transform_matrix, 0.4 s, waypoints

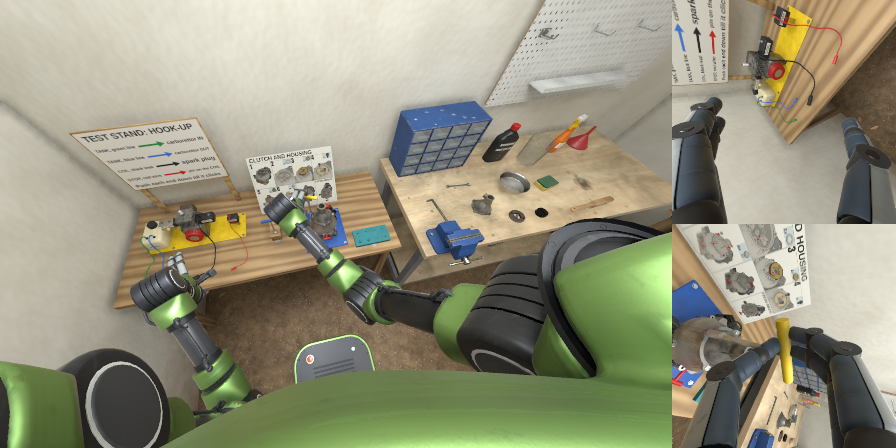R 665 -1 1145, 84 -34 -42, 39 -15 91, 7, tips 0 -12 144, 12 13 146, -12 13 147. L 426 386 1147, 69 33 -65, -58 -28 -76, 126, tips 0 75 145, 12 -74 147, -12 -74 147. Base. Head -12 58. Camera 101 -13 1834, 52 -11 -85, -21 -98 0
right matrix: 0.372 0.393 0.841 0.665 0.928 -0.151 -0.340 -0.001 -0.006 0.907 -0.421 1.145; gripper: 0.007; thumb: 0.000 -0.012 0.144; index: 0.012 0.013 0.146; middle: -0.012 0.013 0.147
left matrix: 0.432 -0.583 0.689 0.426 -0.902 -0.280 0.329 0.386 0.001 -0.763 -0.646 1.147; gripper: 0.126; thumb: 0.000 0.075 0.145; index: 0.012 -0.074 0.147; middle: -0.012 -0.074 0.147
base: 0.000 0.000 0.000
head: -0.208 1.014

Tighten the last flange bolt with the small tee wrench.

right matrix: 0.354 0.518 0.778 0.682 0.935 -0.190 -0.299 -0.008 -0.007 0.834 -0.552 1.146; gripper: 0.000; thumb: 0.000 0.012 0.131; index: 0.012 -0.010 0.135; middle: -0.012 -0.010 0.135
left matrix: 0.427 -0.582 0.692 0.426 -0.904 -0.275 0.327 0.385 0.000 -0.765 -0.644 1.147
